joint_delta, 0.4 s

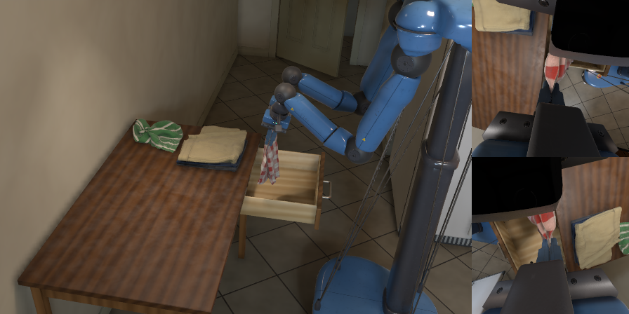R joints -20 10 109 2 -105 -69, 497 -52 1052, 21 12 -97, 98 0 21, 5. L joints -20 10 109 3 -106 -70, 497 51 1052, 21 -12 -97, -98 0 -21, 6. Torso joints 831. Base. Camera 268 1708 2041, 18 -82 -54, -97 -23 3

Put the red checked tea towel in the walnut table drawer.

R499501499500500499495 L501500500501500499499 B494399516
